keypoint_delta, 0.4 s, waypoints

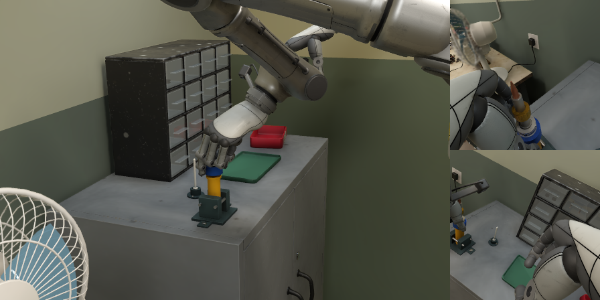R 165 228 1218, -6 97 -24, -97 0 23, 15, tips 16 28 122, 17 73 124, 6 47 80, -11 44 71. L -31 353 1032, -27 92 26, 69 0 73, 26, tips 14 -22 134, 16 -80 136, 7 -47 80, -11 -44 71. Base. Camera 1364, -1 30 95, 100 2 0

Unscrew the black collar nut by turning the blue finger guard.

R500500500496500502505500499t500500500i500500500m501500501r500501500 L500500500495499496505500505t501497500i500506500m500500500r500500500 B500500500
